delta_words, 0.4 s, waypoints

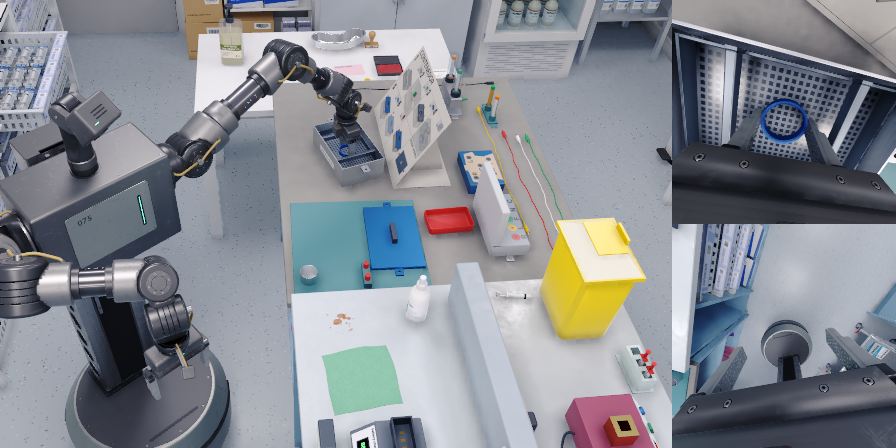R -279 1279 781, 0 100 0, -74 0 -68, 110. L 92 1485 1783, 6 100 3, 41 0 -91, 59. Base. Camera 1532, 3 72 69, 100 -4 0

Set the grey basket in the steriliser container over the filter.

R right 0 L right 0 tipaway 0 open 13 B500500500
